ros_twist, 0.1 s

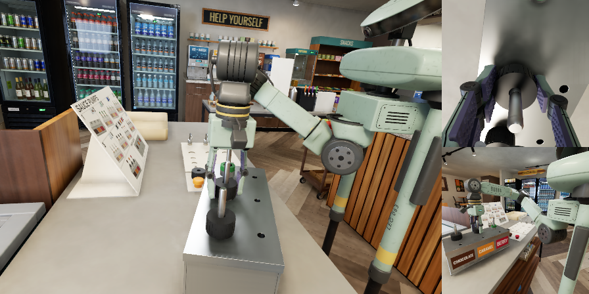R 581 235 151, 0 0 -100, -99 -14 0, 46. Base. Camera 607 688 397, -2 -94 -34, -100 -1 8

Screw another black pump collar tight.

twist: {linear: {x: 0.005, y: 0.000, z: 0.000}, angular: {x: 0.00, y: 0.00, z: 0.00}}
gripper: {position: 0.056}
cmd_vel: {linear: {x: 0.000, y: 0.000}, angular: {z: 0.00}}
